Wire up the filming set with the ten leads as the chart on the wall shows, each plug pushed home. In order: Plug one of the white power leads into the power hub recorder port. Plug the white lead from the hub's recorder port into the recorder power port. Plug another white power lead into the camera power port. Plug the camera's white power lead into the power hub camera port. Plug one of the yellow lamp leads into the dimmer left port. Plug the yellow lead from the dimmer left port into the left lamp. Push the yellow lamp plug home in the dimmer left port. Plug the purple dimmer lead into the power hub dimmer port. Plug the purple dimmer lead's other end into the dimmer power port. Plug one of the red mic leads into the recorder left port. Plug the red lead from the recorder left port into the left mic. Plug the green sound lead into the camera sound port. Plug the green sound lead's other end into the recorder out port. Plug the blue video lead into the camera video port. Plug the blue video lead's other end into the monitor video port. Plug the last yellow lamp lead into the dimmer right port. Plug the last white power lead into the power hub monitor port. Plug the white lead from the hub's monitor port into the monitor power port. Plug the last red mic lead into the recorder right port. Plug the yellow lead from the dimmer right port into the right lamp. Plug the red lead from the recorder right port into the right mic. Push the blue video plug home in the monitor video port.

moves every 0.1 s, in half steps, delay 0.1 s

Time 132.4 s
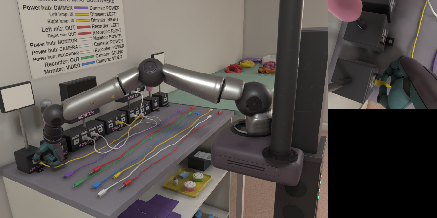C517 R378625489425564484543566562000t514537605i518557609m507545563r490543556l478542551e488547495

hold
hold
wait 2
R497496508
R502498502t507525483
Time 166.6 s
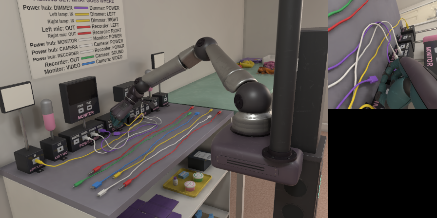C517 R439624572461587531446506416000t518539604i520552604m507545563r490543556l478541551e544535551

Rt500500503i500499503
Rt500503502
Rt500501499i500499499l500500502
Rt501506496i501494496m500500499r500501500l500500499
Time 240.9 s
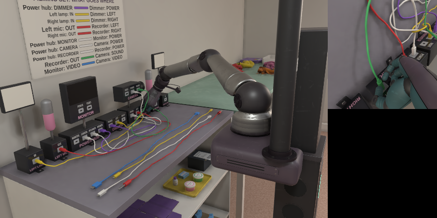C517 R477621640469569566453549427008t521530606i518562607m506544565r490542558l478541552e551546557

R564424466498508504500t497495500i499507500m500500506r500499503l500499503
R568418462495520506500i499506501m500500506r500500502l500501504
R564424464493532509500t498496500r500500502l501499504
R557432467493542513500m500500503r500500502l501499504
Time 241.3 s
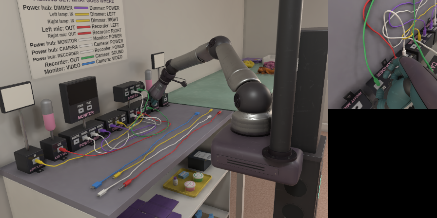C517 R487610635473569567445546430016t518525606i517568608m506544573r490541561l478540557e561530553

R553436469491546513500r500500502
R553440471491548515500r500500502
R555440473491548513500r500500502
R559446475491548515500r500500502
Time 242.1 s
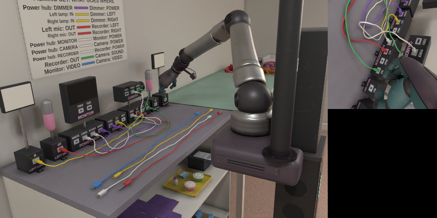C517 R506594628497573569412530464016t517525606i517569608m506544574r490541565l479539559e574508538

R579492493491548513500
R580508502491548513500
R578520507491548513500
R573530511493550515500
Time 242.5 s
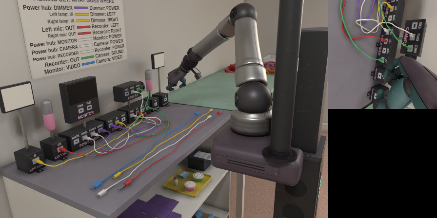C517 R518594627509576564403522487016t517525606i517569608m506544574r490541565l479539559e577504533

R569538515493548515500
R567542516493548513500
R563548516491548513500
R559552516491548513500
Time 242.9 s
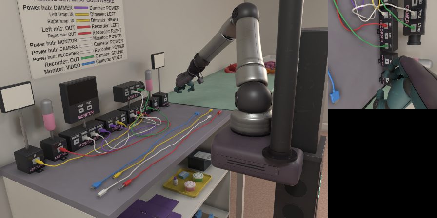C517 R529601630519580557402514512016t517525606i517569608m506544574r490541565l479539559e578505534

R555558513493548513500
R551562513493548513500
R545566510493548513500
R539580510493544513500
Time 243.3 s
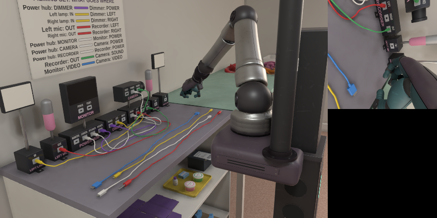C517 R537611632526584547407508536016t517525606i517569608m506544574r490541565l479539559e577507537

R531590507495536510500
R524590504497524506500
R514576501
R506550499
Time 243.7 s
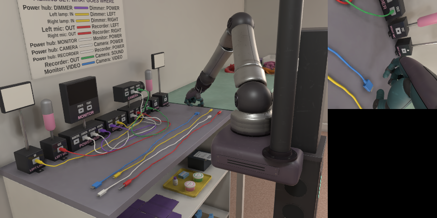C517 R542625633529586541414505551016t517525606i517569608m506544574r490541565l479539559e577514543

hold
hold
hold
hold
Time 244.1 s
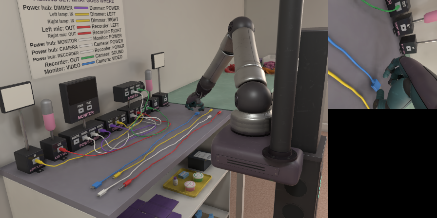C517 R542628633530586541414505551016t517525606i517569608m506544574r490541565l479539559e578516545

hold
R500510498500500502500
R500520498500502502500
R500528498
R500528498t501505500i501495500
R500522498
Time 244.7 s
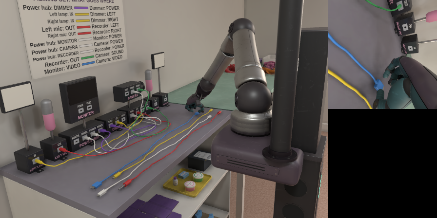C517 R542631633529587541414505552016t517525606i517568608m506544574r490541565l479539559e579519546

R500516496i500495500
R502508498500500500500t500502500i501495500
Rt499497500i500495500
Rt500501498i501496498m500500499l500500499
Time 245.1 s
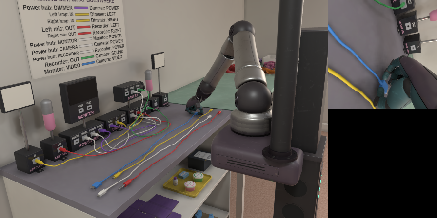C517 R542633633529587541415504552009t518530607i518563608m506544574r490541565l479539559e579520547

R502504496t501508496i502492496m500500497r500500497l500500498
Rt501514494i502490494l501500497
Rt501512495m500500497r500500497
R500500496t501514494i502486493m500500497r500500497l501501497
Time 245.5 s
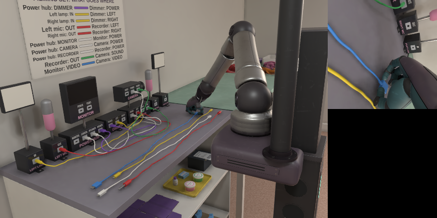C517 R542633633529587541415504552008t518530606i518562607m506544571r490541563l479539557e579521547

R500484498m500500497
R500462498500498500500m500500497r500500497l500500498
R496430496500490500500t501511495i502487494m500500497r500500497l500500498
R491402493500478500500t500507496i501491496m500500497l500500498
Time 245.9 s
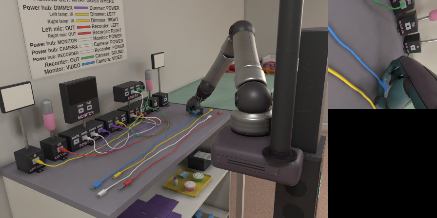C517 R542631633529587540414505551008t518530607i518562608m507544567r490541560l479540554e579518545

R481388488500466500500t500505497i501493497m500500497r500501497l500501498e520446454
R471386483500458500500m500500497
R456390478500452500500t500506497m500501498l500501499
R446396473500450500500t500507496i502491495r499501499l500501499
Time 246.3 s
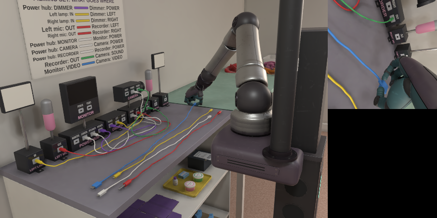C517 R538615631522587545407505536008t518530607i518562608m507544564r491541557l479540552e582510538

R435402468500448500500t500509495i502490494
R427410465500448500500t500510495i502488494r499502499
R420420458500448500500t500512494i502487493
R416428454500448500500t501513493i503486492
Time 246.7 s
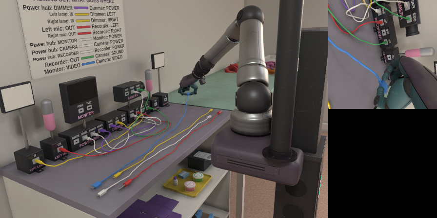C517 R528600627509587549401505509008t518530607i518562608m507545563r490543556l478541551e584506534

R413436447500448500500
R411442443500450502500
R408450437500450502500t500511494i502487493
R408458435500450502500t500512494i502486492
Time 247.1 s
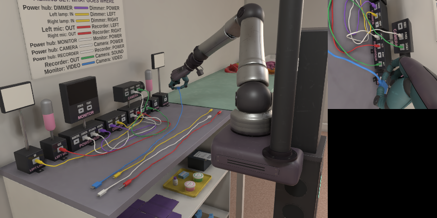C517 R513590620495586550402505482008t519531606i519562608m507545563r490543556l478541551e583505533

R406466431500448500500t499508496i501490495m500500499
R406472429500448500500t499505497i501493496l500501500
R407478427500448500500
R405482427500448500500i502492496
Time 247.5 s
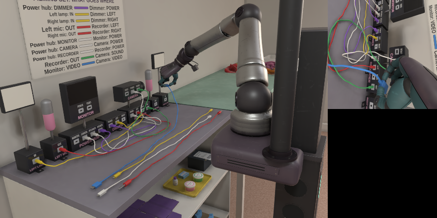C517 R498585610482586547410505456008t518531607i518562608m507545562r490543556l478542551e579506535

R402488430498448500500
R400494436500448500500
R396506452500450500500i501492496
R395518468500450500500
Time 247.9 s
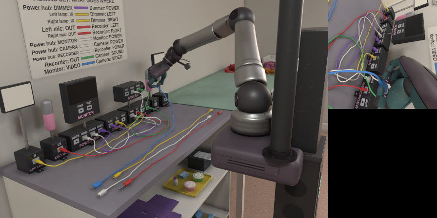C517 R482583599470587540426505433008t518531606i519562608m507545562r490543556l478542551e573510540

R394534492500458502500
R400546513498466500500
R417544524500480500500t500507497i501490495
R435534524t500506497i501492495
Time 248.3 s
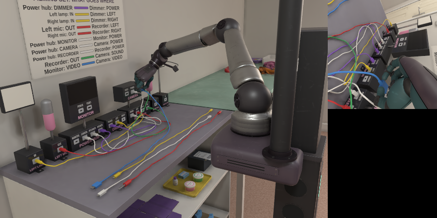C517 R465589598462587532443505418008t518531607i518562608m507545562r490543556l478542551e559523549

R460518516t500505497i501492496
hold
R494502503
hold
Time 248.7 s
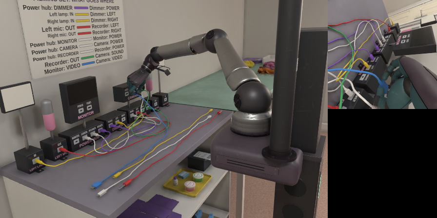C517 R459592601461587531445505416008t518531607i518562608m507545562r490543556l478542551e554527550

hold
hold
R494500501498496496500
R489502505499494492500
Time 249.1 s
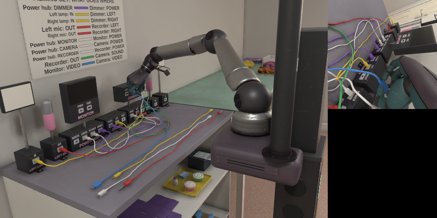C517 R458592601461587531445505416008t518531607i518562608m507545562r490543556l478542551e553528551

R485502507499494492500
R485502507
R489498505
R492498503
